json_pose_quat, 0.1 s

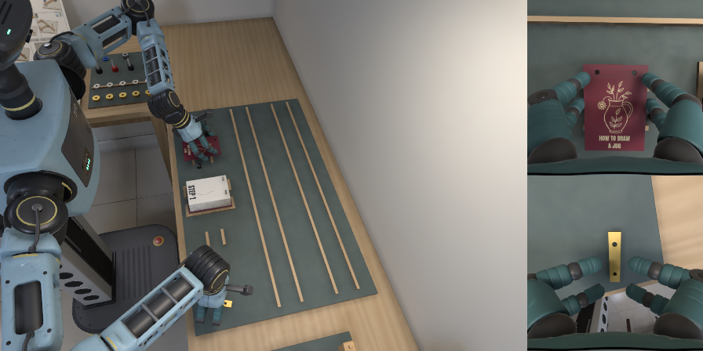R 363 -360 839, 0 0 -100, -35 -94 0, 25, tips 19 -20 109, 19 21 109, -19 20 109, -19 -20 109. L 415 135 845, 47 0 -88, 0 -100 0, 59, tips 19 38 131, 19 -37 131, -19 -48 131, -19 48 131. Base. Camera 384 -607 1711, 17 55 -82, 97 -23 5
{"right": {"position": [0.363, -0.360, 0.839], "rotation": [0.000, -0.984, 0.178, -0.001], "gripper": 0.025, "thumb": [0.019, -0.020, 0.109], "index": [0.019, 0.021, 0.109], "middle": [-0.019, 0.020, 0.109], "ring": [-0.019, -0.020, 0.109]}, "left": {"position": [0.415, 0.135, 0.845], "rotation": [0.001, 0.971, -0.001, 0.241], "gripper": 0.059, "thumb": [0.019, 0.038, 0.131], "index": [0.019, -0.037, 0.131], "middle": [-0.019, -0.048, 0.131], "ring": [-0.019, 0.048, 0.131]}, "base": [0.000, 0.000, 0.000]}

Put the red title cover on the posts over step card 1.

{"right": {"thumb": [0.019, -0.021, 0.109], "index": [0.019, 0.020, 0.109], "middle": [-0.019, 0.020, 0.108], "ring": [-0.019, -0.021, 0.110]}, "left": {"position": [0.414, 0.126, 0.894], "gripper": 0.075, "thumb": [0.019, 0.046, 0.131], "index": [0.019, -0.046, 0.131], "middle": [-0.019, -0.044, 0.132], "ring": [-0.019, 0.043, 0.131]}}
